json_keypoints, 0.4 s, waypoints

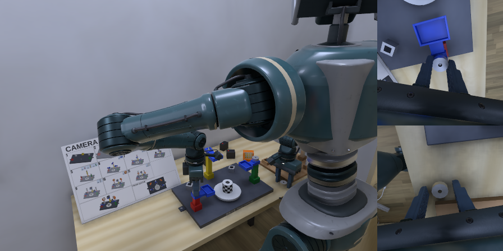R 226 -152 15, -1 0 -100, 99 12 0, 44. L 299 243 102, 0 3 -100, -88 47 1, 25. Base. Camera -294 572 662, 81 -43 -40, -49 -87 -6
{"right": {"points": [226.9, -152.3, 134.9, 194.7, -155.7, 15.1, 258.0, -148.0, 14.8]}, "left": {"points": [299.0, 238.8, 221.7, 279.4, 253.3, 102.1, 319.5, 232.1, 101.5]}, "base": [0.0, 0.0, 0.000]}

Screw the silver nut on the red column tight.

{"right": {"points": [226.1, -151.6, 134.7, 194.5, -155.8, 14.7, 257.8, -148.0, 14.7]}, "left": {"points": [298.3, 237.3, 222.6, 296.9, 262.0, 103.4, 300.8, 221.6, 101.9]}, "base": [-0.1, 0.0, 0.000]}
